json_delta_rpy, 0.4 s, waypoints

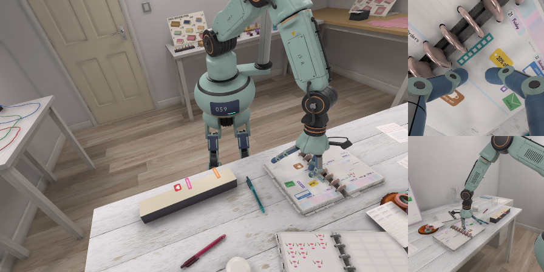R 461 275 790, 15 0 -99, 65 -76 10, 86, tips 0 -19 148, 18 10 147, -98 57 127. Base. Camera 942 23 1353, -78 -14 -62, -6 99 -14

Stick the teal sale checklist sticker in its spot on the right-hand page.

{"arm": {"position": {"x": -23.8, "y": -30.2, "z": -4.0}, "rotation": {"roll": -2.6, "pitch": -0.6, "yaw": -3.3}, "grip": 0.57, "thumb": {"thumb_x": 0.0, "thumb_y": 7.0, "thumb_z": -1.0}, "index": {"index_x": -0.1, "index_y": 0.0, "index_z": 0.0}, "middle": {"middle_x": -0.2, "middle_y": 0.1, "middle_z": -0.2}}, "base": {"forward": 0.0, "left": 0.1, "turn_left": 0.0}}
